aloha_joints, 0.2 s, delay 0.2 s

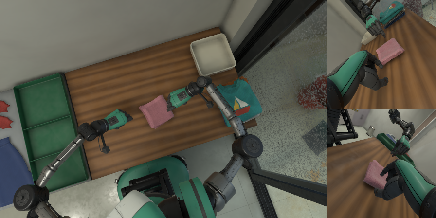R joints 61 64 -56 84 128 -84 -89, 464 -267 71, -6 27 -96, -16 95 28, 25, tips 15 19 124, 15 75 125, 6 44 74, -10 41 66, -22 39 60. L joints 76 43 -77 107 89 -45 -22, 470 -22 81, 4 -21 -98, -21 95 -21, 17, tips 15 -24 124, 15 -70 125, 6 -43 74, -10 -40 66, -21 -39 60. Torso joints 204. Base. Camera 301 -155 1164, 16 -5 -99, -32 -95 0
[1.329, 0.747, -1.345, 1.869, 1.560, -0.780, -0.385, 0.18, 0.015, -0.024, 0.124, 0.015, -0.070, 0.125, 0.006, -0.043, 0.074, -0.010, -0.040, 0.066, -0.021, -0.039, 0.060, 1.068, 1.125, -0.983, 1.465, 2.235, -1.467, -1.557, 0.26, 0.015, 0.019, 0.124, 0.015, 0.075, 0.125, 0.006, 0.044, 0.074, -0.010, 0.041, 0.066, -0.022, 0.039, 0.060, 0.204, 0.000, 0.000, 0.000]

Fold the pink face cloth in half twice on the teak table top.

[1.329, 0.746, -1.345, 1.869, 1.560, -0.780, -0.384, 0.18, 0.015, -0.023, 0.124, 0.015, -0.069, 0.125, 0.007, -0.043, 0.074, -0.010, -0.040, 0.066, -0.021, -0.039, 0.060, 1.048, 1.075, -0.996, 1.435, 2.205, -1.436, -1.572, 0.26, 0.015, 0.019, 0.124, 0.015, 0.075, 0.125, 0.006, 0.044, 0.075, -0.010, 0.041, 0.066, -0.021, 0.039, 0.060, 0.204, 0.000, 0.000, 0.000]
